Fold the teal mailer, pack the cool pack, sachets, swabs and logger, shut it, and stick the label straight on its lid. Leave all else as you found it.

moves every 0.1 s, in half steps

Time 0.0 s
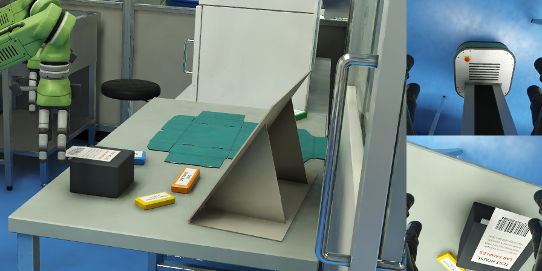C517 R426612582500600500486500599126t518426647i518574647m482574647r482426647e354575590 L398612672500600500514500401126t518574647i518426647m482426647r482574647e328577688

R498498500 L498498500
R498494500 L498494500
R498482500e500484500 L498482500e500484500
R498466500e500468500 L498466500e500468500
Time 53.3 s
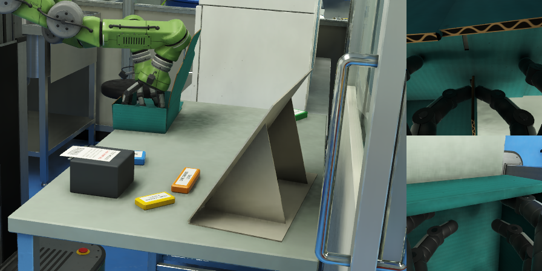C517 R459627715463593497408464514056t518461647i518534647m482529647r482471647e407561709 L468634766533594492523500597103t518556646i518437644m482493642r482508643e382582809

R502452504t500489500i500513501m500517501r500483501e494464500 Le490504505
R500462494504488500500t500497499i500509499m500510499r500490499
R499486484508478501500t500494499i500510499m500510499r500490499
R501500488506484502500t501489499i500512499m500513499r500487499
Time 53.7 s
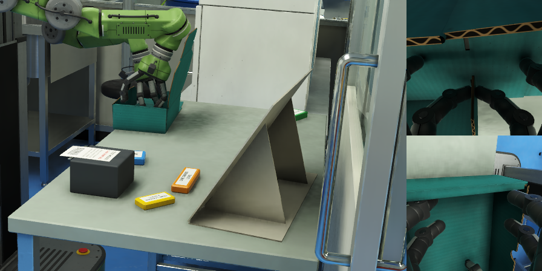C517 R459620714464593497407464506077t518453647i518546647m482545647r482455647e406555708 L468634766532594492523500597103t518557646i518437645m482493642r482508643e382583809

R504502494t501485499i500512500m500513500r500487500
Rt501485499
R504502500500500500500t501489498 L502502500500500500500
Rm500501499
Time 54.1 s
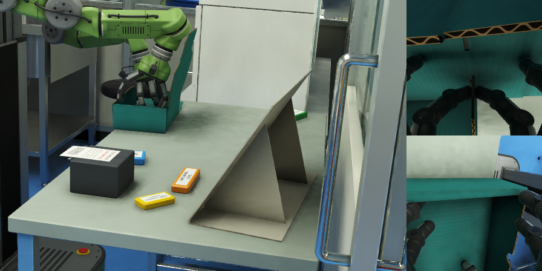C517 R459620714464593497407464503103t518438646i518557647m482558647r482442647e406555708 L468633766532595493522500598104t518557646i518437645m482493642r482508643e383583809

Rt501497499
Rt500504501 Li500502501
Rt500506501 Li500501500
R496504500t500507501 L496508502
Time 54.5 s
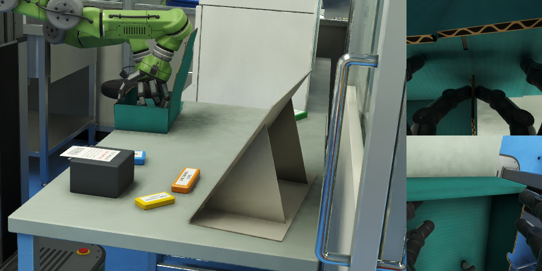C517 R460620714464593497407464503104t519438646i518557647m482558646r482442647e406555708 L469633766532594492522500597104t518558646i518438646m482493642r482508643e382583809

R494520498t500506501 L494524504502502502500
R492534497 L490538507502504502500
R496536496t500503501 L488540507
R496536496i500498500 Li500501501
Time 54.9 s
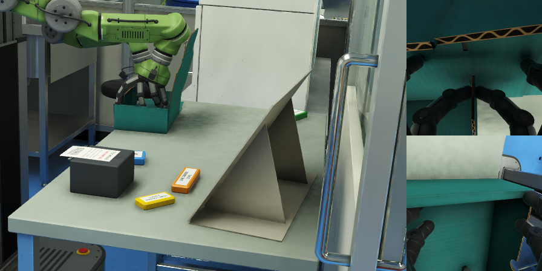C517 R459624713464593497407464503103t518444647i518563645m482558646r482442647e406557708 L469634766533594492523500597105t518558646i518437644m482493642r482508643e382582809

R494536496 L490540507
R492534497t500499500i500491503
R492528497i500485505
Rt500498500i500481507
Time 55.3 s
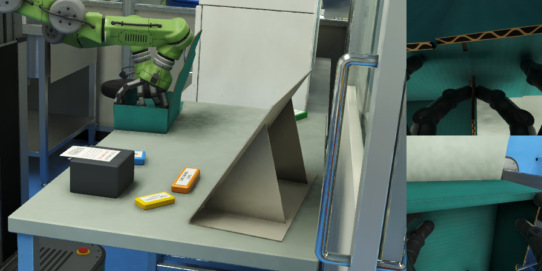C517 R460626713461592496408461503111t518444647i518571641m482558646r482442647e409558708 L469634766533594492523500597105t518557646i518437644m482493642r482508643e382583809

Ri500478508
Rt500498500i500475508
R492516497i500472508
R496488500499502490500t501499500i500467508 L490534503
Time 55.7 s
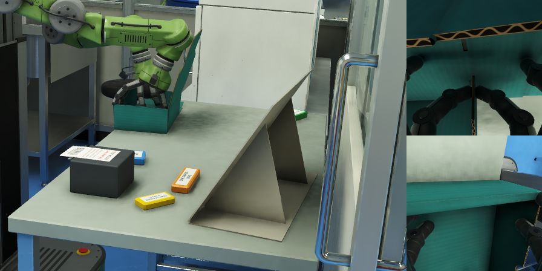C517 R459626713460592496408460504115t518442647i518572643m482558646r482442647e408558708 L469634766533594492523500597105t518558646i518437644m482493642r482508643e383583809

R496464504499506486500i500465507 L490528501
R501456508500508478500i500467505
R504460506502506472500i500475501
R504468506502506466500i500488499
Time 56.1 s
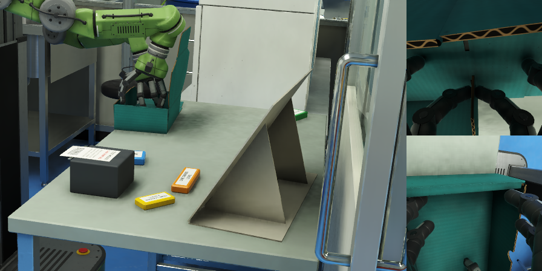C517 R459619715472596497404472508081t519441647i518539650m482557646r482442647e400558708 L469634766532594492523500597105t518559646i518439644m482493642r482508643e382583809

R506472506501508464500i500513498
R504474504504508466500i500521498
R504478504504506470500i500520498
R504486504503504480500
